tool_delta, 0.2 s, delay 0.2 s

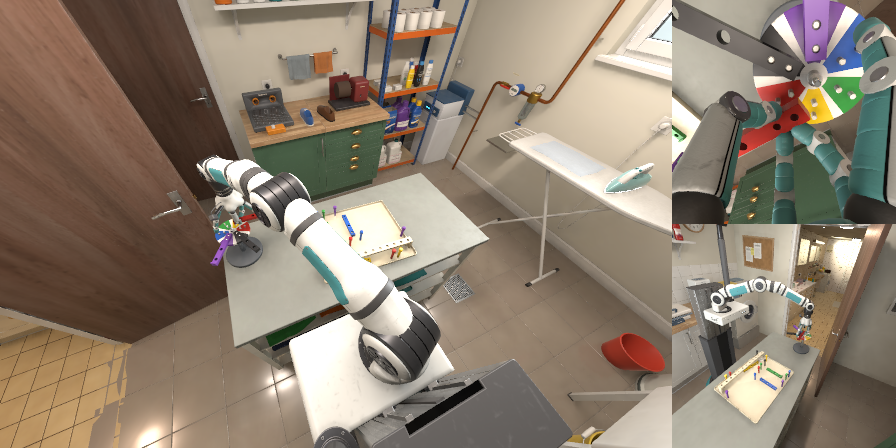R -397 703 596, 0 100 0, -40 0 92, 16, tips 0 -17 145, 89 -29 145, 8 13 145, -9 13 145, -89 -29 145. Base. Camera 932, 0 78 63, 100 0 0

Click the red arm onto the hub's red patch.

R499500504501499500485t500531475i500500500m492474482r508473481l499500500 B500500500
